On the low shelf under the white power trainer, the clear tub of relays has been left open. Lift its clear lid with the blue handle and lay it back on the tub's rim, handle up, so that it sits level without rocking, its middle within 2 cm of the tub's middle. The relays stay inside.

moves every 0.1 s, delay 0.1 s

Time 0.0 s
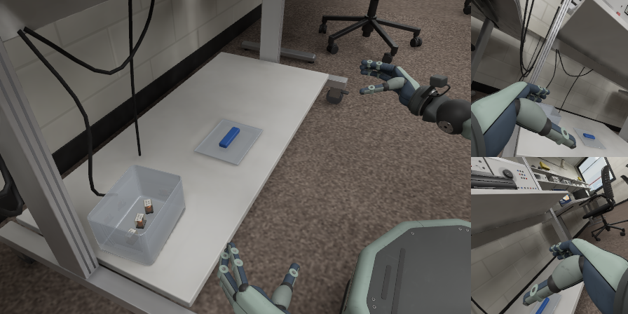C540 R575592432404509527525481595081t513490603i518589604m503590605r489590602e668569401 L512610323510514598596525487081t513510603i518411604m503411605r489410602e542559246

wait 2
Ri501500500r500491501
Rm501500500r500464495
Ri502500500m502500500r502446473
Rr502455456
Rr502478459
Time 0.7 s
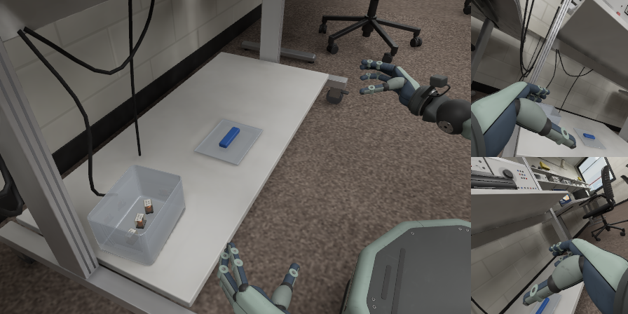C540 R575592432404509527525481595081t513490603i519589604m504590605r489556597e668569401 L512610323510514598596525487081t513510603i518411604m503411605r489410602e542559246

Rr501496477
hold
Ri500499501r500500497 L501499500
R503497503500498499500t500503501i500494501m500496500 L501493500
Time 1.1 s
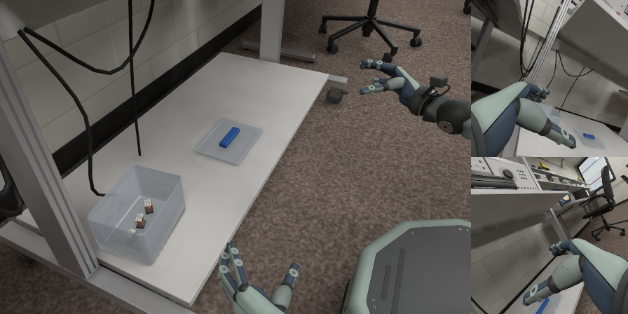C540 R575592432404509527525481595081t513489603i520589604m505590605r492534557e668569401 L512610323510514598596525487081t513510603i518411604m503411605r489410602e542559246

R506493507500495498500t500507501i500490501m500493500 L500484500
R510487511501491497500t500510501i500489500m500490500 L500477500
R513480515503489494500t500511500m500489500e522462534 L500472500
R514475518505488491500t500511500i500494499m500489500e521453537 L500473500
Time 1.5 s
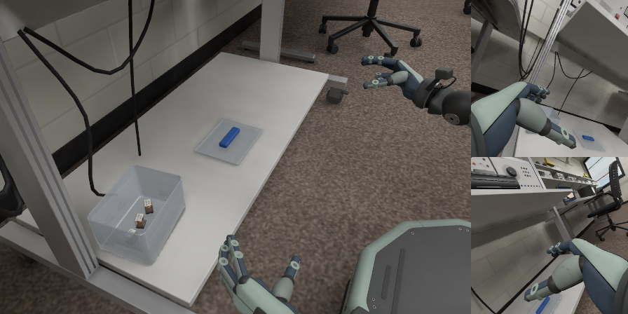C540 R577589434403511519517480597072t513496605i520578606m505583605r491534555e672563409 L512604324509515598596525487081t513510603i518411604m503411605r489410602e540554243

R513473518508488490500t500511500m500489500e513447541 L500479499
R510472518510490489500t500506500i500495500m500495500e506446538 L500487499
R506473517510491488500t500505500i500495500m500495500e500446533
R503479514509493489500t500510499i500494500m500496499r500500499e494454528
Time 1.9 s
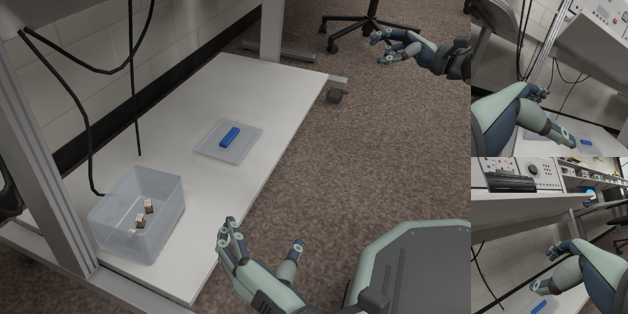C540 R582578442403525505496468595051t513508604i520572605m505571605r491534555e679540426 L512595323509515598596525487081t513510603i518411604m503411605r489410602e538547238

R500485511507495492500t500501500i500499500m500498500r501500500e491466521
R499487509506496494500t500507500i500496500m500496500r501500500e489472517
R499488508506496493500t500497500i500501500m500501500r500500501e490472514
R497488508506496493500m500501500e497476506
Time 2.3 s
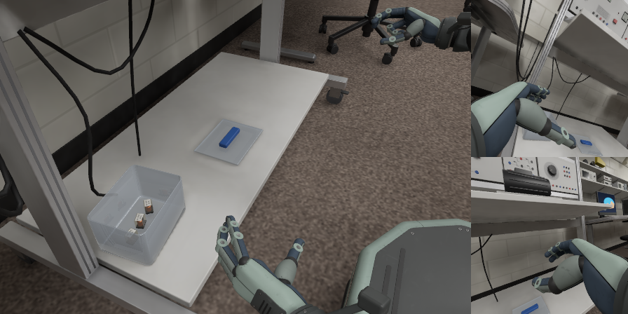C540 R583571447408539499482459590043t513513604i520568605m505568605r492534555e675523437 L512595323510515598596525487081t513510603i518411604m503411605r489410602e538547238

R494488508507496492500t500496500e508480497
R494487510508496492500
R493487510507496492500
R492488509507496492500
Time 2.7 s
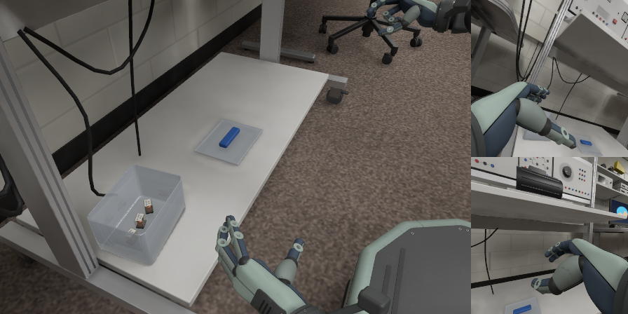C540 R580566451413550498471454584045t513511604i520569605m505569605r492534556e677514436 L512595323510515598596525487081t513510603i518411604m503411605r489410602e538547238

R493491507506497493500
R495494506504498495500
R498496503502499497500
hold
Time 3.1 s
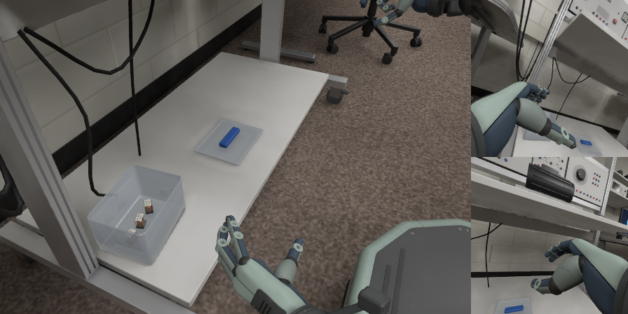C540 R577563454419559498462450578046t513510604i520569605m505569605r492534556e680510433 L512595323510515598596525487081t513510603i518411604m503411605r489410602e538547238

hold
hold
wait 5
R501501499 L500502500
R501505499e500506500 L500506500e501507500
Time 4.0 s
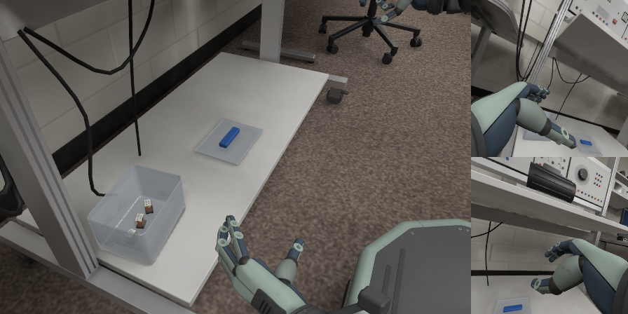C540 R577563455420560499462450578046t513510604i520569605m505569605r492534556e681510433 L512595324510515598596525487081t513510603i518411604m503411605r489410602e538547238

R500509500e500510500 L501509500e501510499
R500511500e500513500 L501511499e500513499
R500514499e500515500 L500514499e500515499
R501518499e501519499 L500518500e500519500
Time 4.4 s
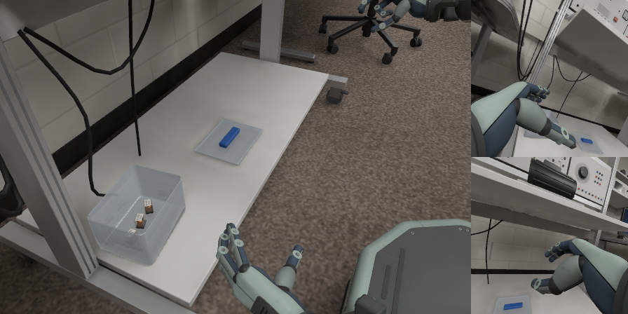C540 R577567455420560499462450578046t513510604i520569605m505569605r492534556e681514433 L512600324510515598596525487081t513510603i518411604m503411605r489410602e538551238

R501520500e500521500 L500520500e500521501
R501523500e498521502 L500523500e500523502
R500524499e497522503 L501524499e500524502
R500524499e498523502 L501524499e501524502
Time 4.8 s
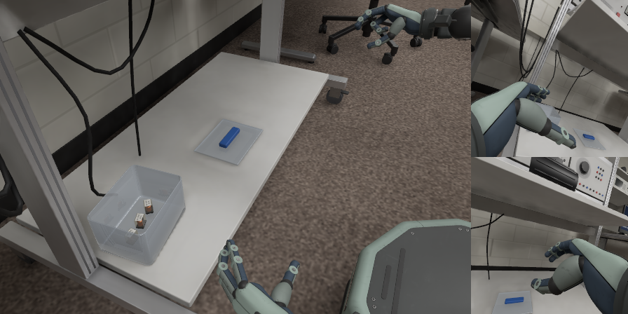C540 R577577455420560499462451578046t513510604i520569605m505569605r492534556e680523433 L512610324510514598596525487081t513510603i518411604m503411605r489410602e538560238

R500521500e499521501 L500521500e501521501
R501517500e500518500 L500517500e500518500
R501516499e500518500 L500518499e500518500
R500517499e500518500 L500518499e500518500
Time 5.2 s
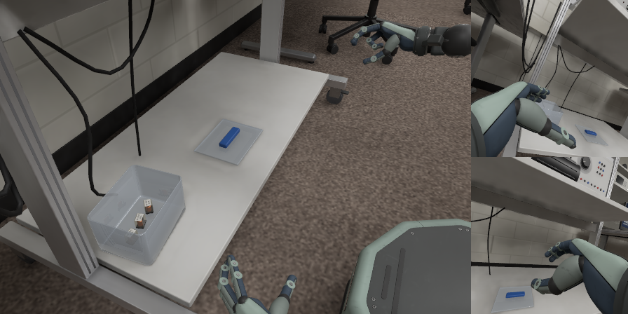C540 R577587455420560499462450578046t513510604i520569605m505569605r492534556e680532434 L512619324510514598596525487081t513510603i518411604m503411605r489410602e538569239

R500517500e500518500 L501517500e500518500
R501517500e501518499 L501517500e500518499
R501518499e500519500 L500519500e500520500
R500519499e500520500 L500519500e500520500
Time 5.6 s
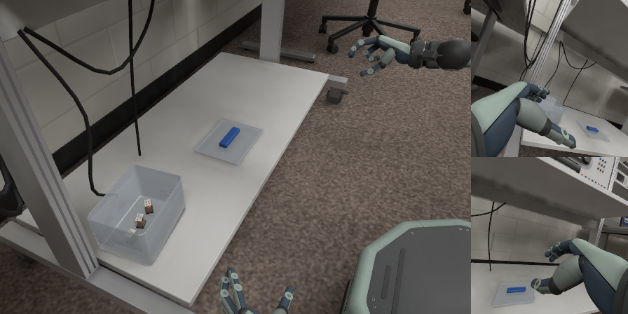C540 R577595455420560499462450578046t513510604i520569605m505569605r492534556e680540434 L512627324510515598596525487081t513510603i518411604m503411605r489410602e538578239

R500518500e501520500 L500518499e500519500
R501518500e500519500 L500518499e500518500
R501518500e500518500 L500518500e500519500
R500518500e500519500 L501518500e500520500
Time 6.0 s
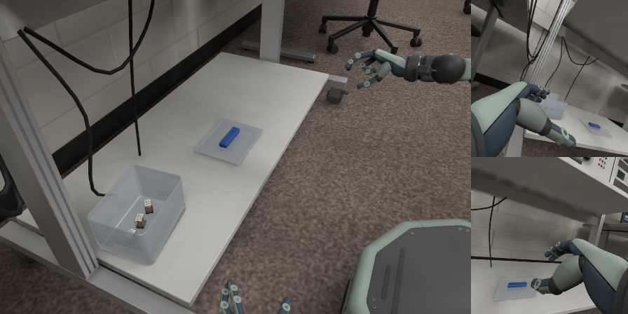C540 R577603455420560499462450578046t513510604i520569605m505569605r492534556e680549434 L511636323510515598596525487081t513510603i518411604m503411605r489410602e538586239

R500518499e500520500 L501519500e500519500
R501519499e500519500 L500519500e500519500
R501519500e500519500 L500519500e500520500
R500518500e500520500 L500519499e500520500
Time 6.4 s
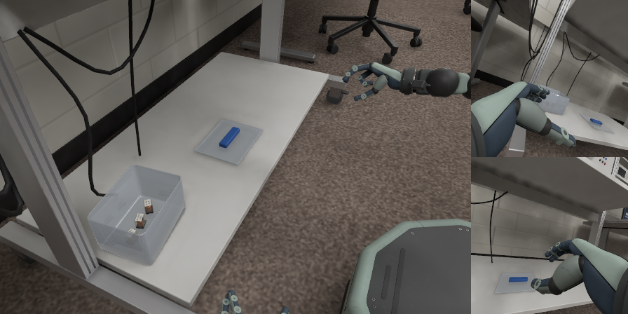C540 R577612455420560499462451578046t513510604i520569605m505569605r492534556e680557434 L512644324510515598596525487081t513510603i518411604m503411605r489410602e538595239

R500518499e500520500 L500518499e500519500
R500519499e500519500 L500518500e500519500
R500519500e500519500 L501518500e500519500
R501518500e500519500 L501519500e500519500
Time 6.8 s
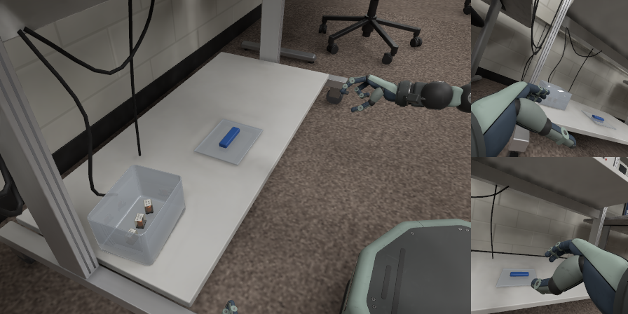C540 R577621454420560499462451578046t513510604i520569605m505569605r492534556e680566434 L512653324510515598596525487081t513510603i518411604m503411605r489410602e538603239

R501518500e500518500 L500518500e500519500
R500517500e500519500 L500518500e500519500
R500517500e500519500 L500518499e500519500
R500517499e501519499 L500518499e500519500
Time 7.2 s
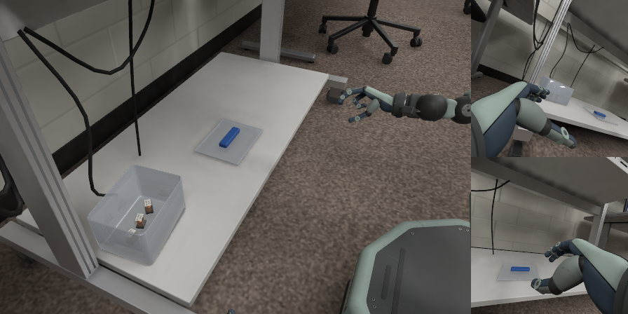C540 R577629455420560499462450578046t513510604i520569605m505569605r492534556e680574434 L512661324510515598596525487081t513510603i518411604m503411605r489410602e538612239

R501519499e500519500 L500519500e500519500
R501519500e500519500 L500518500e500519500
R500519500e500519500 L501518500e500519500
R500518500e500519500 L500519500e500519500
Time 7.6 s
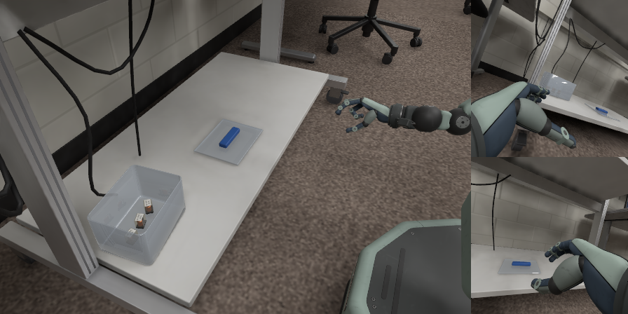C540 R577637455420560499462450578046t513510604i520569605m505569605r492534556e680583434 L512670323510515598596525487081t513510603i518411604m503411605r489410602e538620239

R500518500e500519500 L500519500e500520500
R500519500e500520500 L500519500e500520500
R500518499e501519499 L500518500e500519500
R501518499e500518500 L500518500e500518500
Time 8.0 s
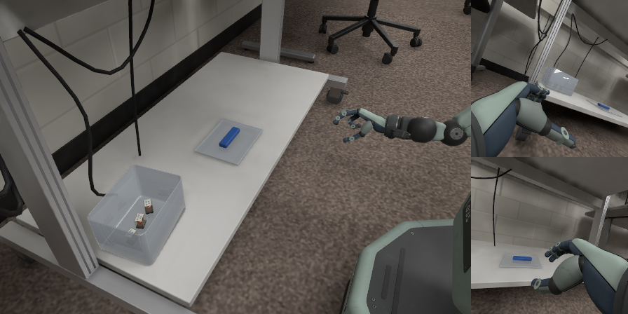C540 R577646455420560499462450578046t513510604i520569605m505569605r492534556e680591434 L512678324510515598596525487081t513510603i518411604m503411605r489410602e538629239

R501517500e500518500 L500517500e500518500
R500518500e500518500 L501517500e500518500
R500517500e500518500 L500517499e500518500
R500517500e500518500 L500517499e500518500
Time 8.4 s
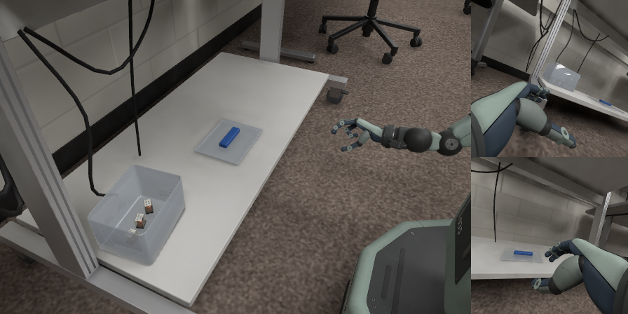C540 R577654454420560499462451578046t513510604i520569605m505569605r492534556e680599434 L512686324510515598596525487081t513510603i518411604m503411605r489410602e538637239

R500516500e501517499 L500516500e500518499
R500513500e503517497 L500514500e499516498
R501510499e504514497 L500511500e499513497
R501507500e502509498 L500507500e500509499
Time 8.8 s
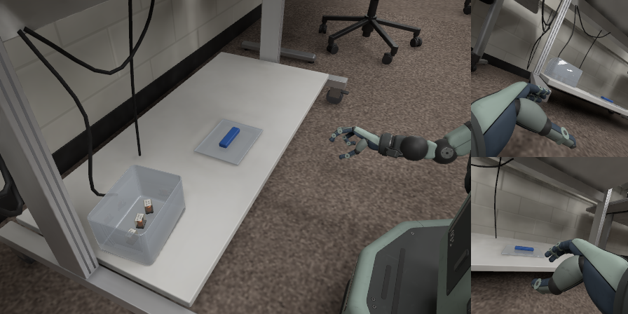C540 R577661455420560499462450578046t513510604i520569605m505569605r492534556e680607433 L512693323510515598596525487081t513510603i518411604m503411605r489410602e538644238

R500504500e500505500 L500503500e500505500
L500501500
hold
hold
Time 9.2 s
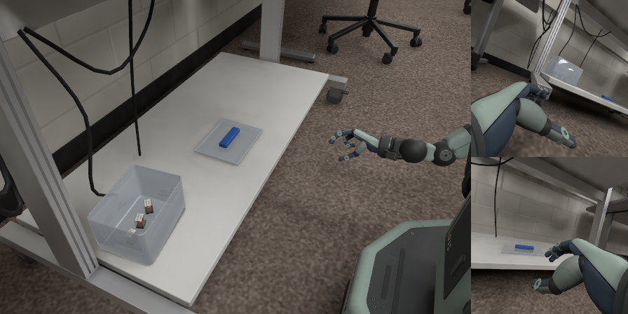C540 R577662455420560499462451578046t513510604i520569605m505569605r492534556e681610433 L512695323510515598596525487081t513510603i518411604m503411605r489410602e538647238

hold
R491499503501499498500
R480499508503498496500
R470498512505497493500
R462496514506497490500
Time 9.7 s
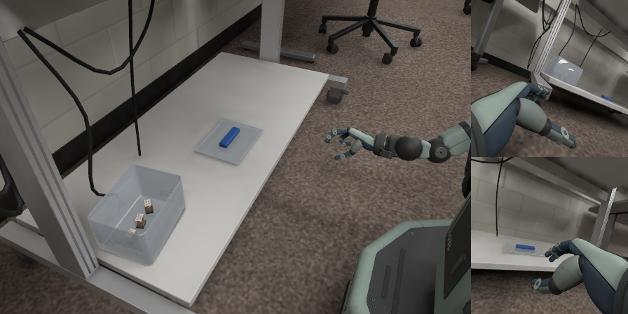C540 R573662456422562499459450576046t513510604i520569605m505569605r492534556e678610435 L512695323510515598596525487081t513510603i518411604m503411605r489410602e538647238

R456494516507496488500
R454492517508495486500
R455491517509496485500
R457491516510496485500
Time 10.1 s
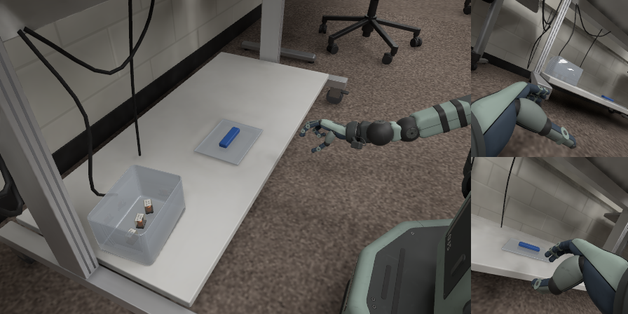C540 R554660463434575501446451569046t513510604i520569605m505569605r492534556e666612444 L512695323510515598596525487081t513510603i518411604m503411605r489410602e538647238

R458491515510495485500
R459492515509495485500
R458493515509496485500
R457493515509496485500
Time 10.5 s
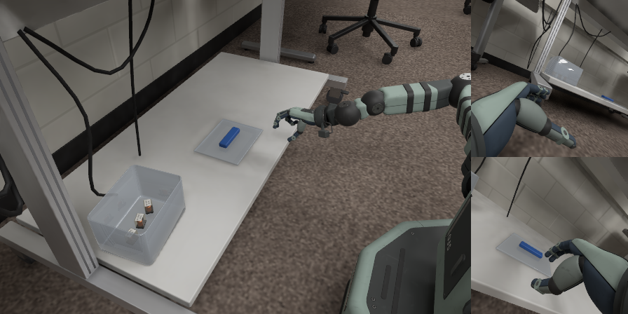C540 R536657471452587508431457558046t513510604i520569605m505569605r492534556e646611451 L512695323510515598596525487081t513510603i518411604m503411605r489410602e538647238

R455494516509495484500
R454495517509495485500
R453498518509496487500e435492489
R455502519508497488500e436497482
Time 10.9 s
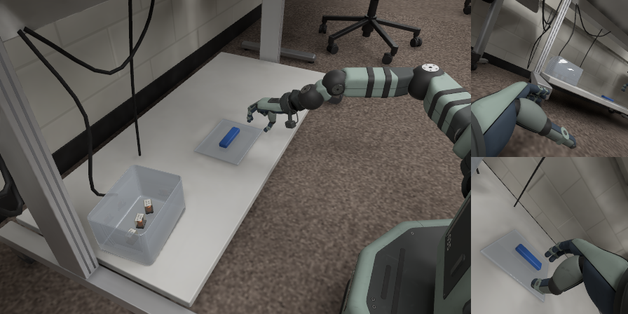C540 R516655478472595517418467547046t513510604i520569605m505569605r492534556e619606452 L512695323510515598596525487081t513510603i518411604m503411605r489410602e538647238

R463508516505498491500
R473512513503498495500
R484515510
R492513507
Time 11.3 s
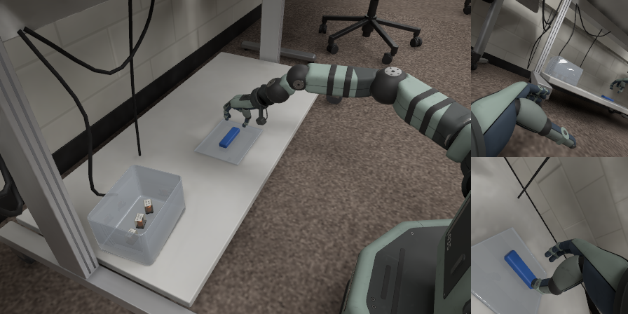C540 R500658486485596523412476541046t513510604i520569605m505569605r492534556e595605444 L512695323510515598596525487081t513510603i518411604m503411605r489410602e538647238

R497507504
hold
R501500500
hold
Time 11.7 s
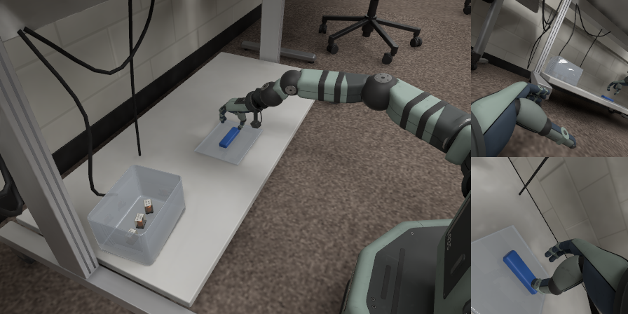C540 R498662487485596524412476541046t513510604i520569605m505569605r492534556e591608442 L512695323510515598596525487081t513510603i518411604m503411605r489410602e538647238

R500501500
R499509499
R498518498501501500500
R497523500
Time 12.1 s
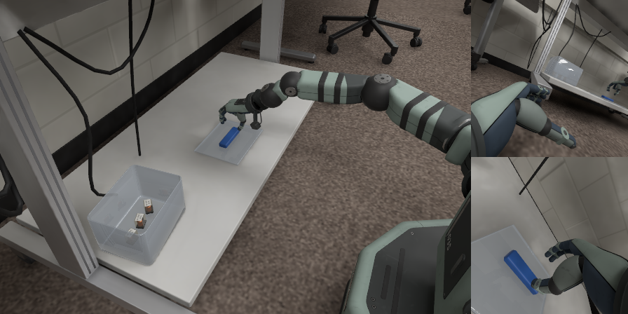C540 R498664487485596524412476541046t513510604i520569605m505569605r492534556e591609442 L512695323510515598596525487081t513510603i518411604m503411605r489410602e538647238

R496522501500500500500t500502500i500498500m500499500
R497517501t500506500i500495500m500495500
R498511502
R499507501i500495500m500495500
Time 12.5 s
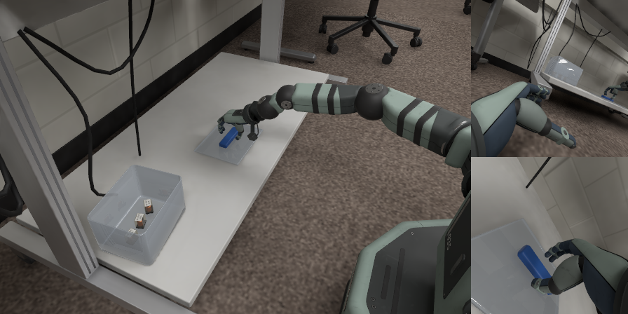C540 R496673488485596525412476542043t513512604i520567605m505567605r492534556e588614440 L512695323510515598596525487081t513510603i518411604m503411605r489410602e538647238

R500503500t500504500i500495500m500495500
R500501500t500504500i500495500m500495500
R501502500i500495500m500495500
R501502500t500504500i500495500m500495500
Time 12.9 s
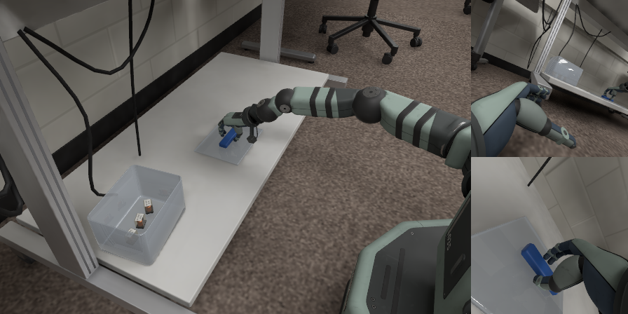C540 R496676488485596525412476542031t513517604i520561605m505561605r492534556e586615439 L512695323510515598596525487081t513510603i518411604m503411605r489410602e538647238

R501503500t500499500i500499500m500499500
Rt501507499i500497499m500497499r500500499
R501504499t501514497i499494499m500494498r500500497
Rt502518495i499491498m500491497
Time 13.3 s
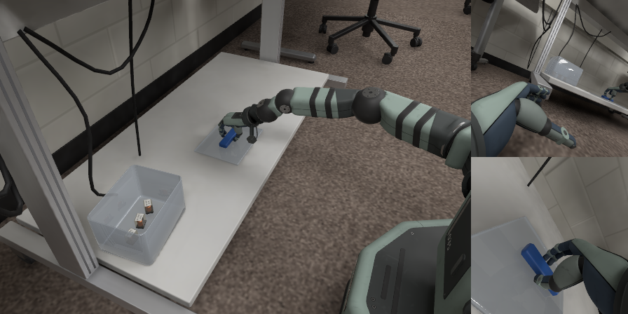C540 R496676488485596525413475542028t512519604i520559605m505559605r492534555e586615439 L512695323510514598596525487081t513510603i518411604m503411605r489410602e538647238

hold
R501503500t502518495i499490497m500490496r500500498
Rr500500498
R501502499m499490497r500500498
R499495494r500500498
R496487488
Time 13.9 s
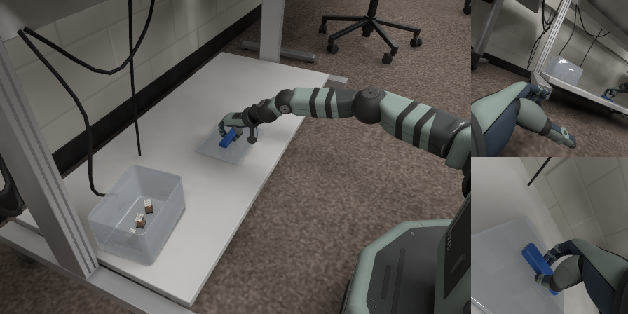C540 R496676488485596525412476542025t512520604i519558605m506559605r492534551e586616439 L512695323510514598596525487081t513510603i518411604m503411605r489410602e538647238

R492477481t503518495r500500498
R490471476
R487468471500499500500e497487497
R486467467t501518495m500492497r500501498e493486495
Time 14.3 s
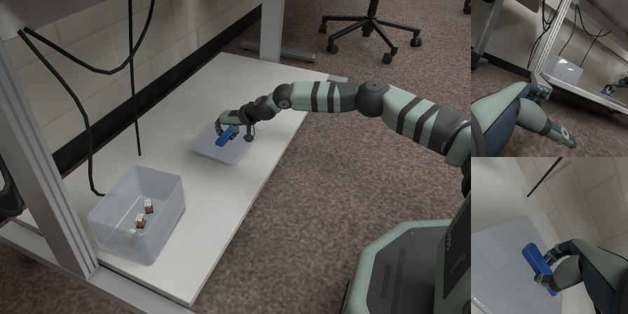C540 R492668480485596525412476542025t513520604i519558605m505558605r492534549e587610440 L512695323510515598596525487081t513510603i518411604m503411605r489410602e538647238

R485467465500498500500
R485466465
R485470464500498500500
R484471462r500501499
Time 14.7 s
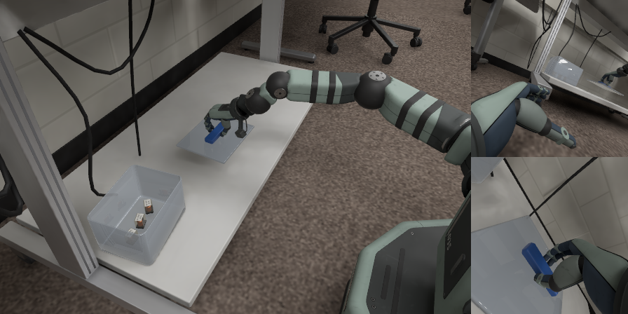C540 R486654465484596524412476540025t513520604i519558605m505558605r492535547e584603437 L512695323510515598596525487081t513510603i518411604m503411605r489410602e538647238

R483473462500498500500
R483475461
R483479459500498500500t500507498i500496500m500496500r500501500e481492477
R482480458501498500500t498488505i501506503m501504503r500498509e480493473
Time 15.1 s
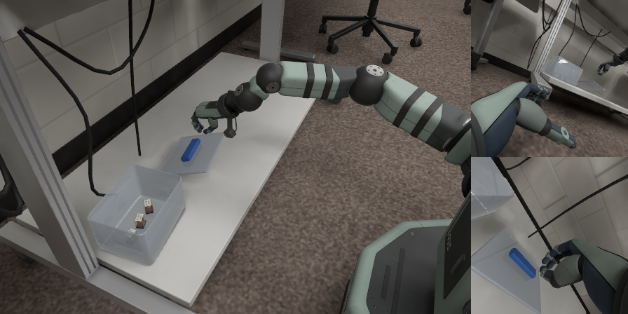C540 R478642448484596523410476537001t514536600i519549603m505550602r492536547e577596429 L512695323510514598596525487081t513510603i518411604m503411605r489410602e538647238

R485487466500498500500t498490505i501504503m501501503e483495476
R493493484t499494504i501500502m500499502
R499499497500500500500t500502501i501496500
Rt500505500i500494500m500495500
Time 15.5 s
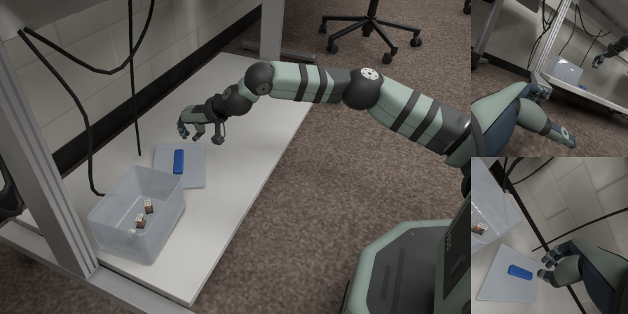C540 R472636434483596523409476535011t512528604i520553606m505551605r492534555e570593420 L512695323510514598596525487081t513510603i518411604m503411605r489410602e538647238

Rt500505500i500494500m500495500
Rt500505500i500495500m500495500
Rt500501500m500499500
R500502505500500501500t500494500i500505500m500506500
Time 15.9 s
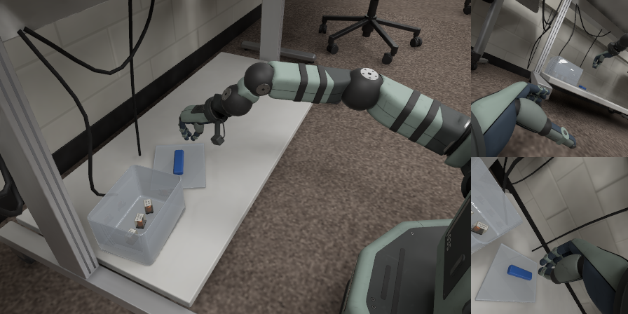C540 R472636434483596523409476535000t513533605i520546606m505546605r492534555e570593420 L512695323510514598596525487081t513510603i518411604m503411605r489410602e538647238

R498505511499499502500t500490500i500511500m500510500
R497511518499498504500t500487500i500514500m500512500
R496515524499498506500t500487500i500513500m500512500
R495520526498498508500t500487500i500512500m500512500
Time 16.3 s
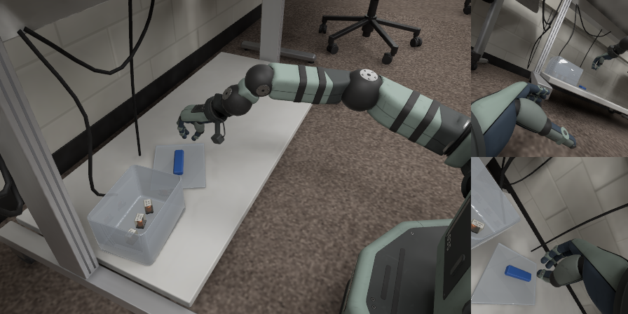C540 R471639439480595523410473534015t513526605i520554606m505554605r492534555e571596422 L512695323510514598596525487081t513510603i518411604m503411605r489410602e538647238

R495523525498497510500t500488500i500511500m500511500
R496527522498497510500m500508500
R496529519498497510500
R496531516498497509500
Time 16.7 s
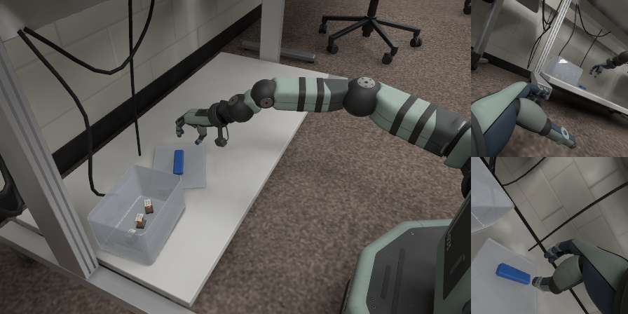C540 R468649450467592519413462531042t513512605i520567606m505567605r492534555e576605429 L512695323510515598596525487081t513510603i518411604m503411605r489410602e538647238

R497533512498498508500
R497533508499499506500
R498531505
R499526502500499501500
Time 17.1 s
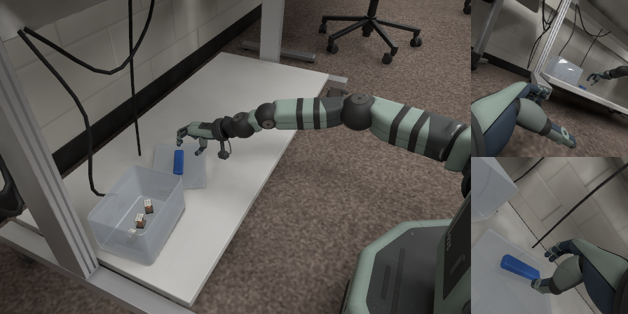C540 R466664455456588516417453530045t512510605i520568606m505569605r492534555e576616430 L512695323510515598596525487081t513510603i518411604m503411605r489410602e538647238

R499521501
R500515500
R500509500
R505505499
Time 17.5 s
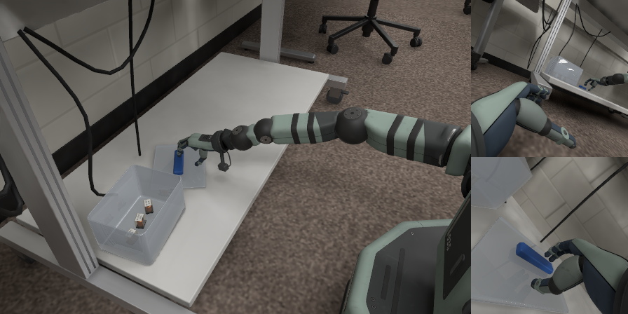C540 R466674456455588516417453529045t513511605i520568606m505569605r492534555e574622426 L512695323510515598596525487081t513510603i518411604m503411605r489410602e538647238

R512505497e514502515
R520504495t500496500e523501524
R527503494t500494500
R532503492t500492501
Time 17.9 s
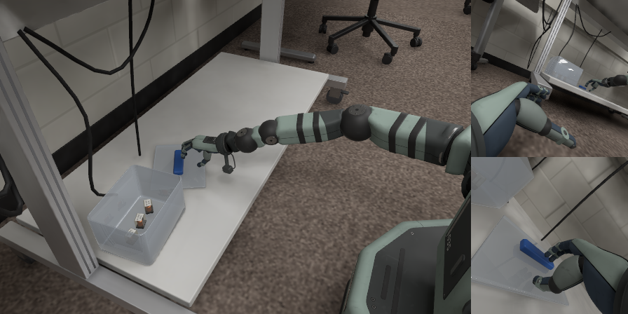C540 R470674455455588516417452529040t513516604i520568606m505569605r492534555e580623432 L512695323510514598596525487081t513510603i518411604m503411605r489410602e538647238

R535503492t500491501
R534499492499500500500t500497500
R534499491
R532499492t500501500
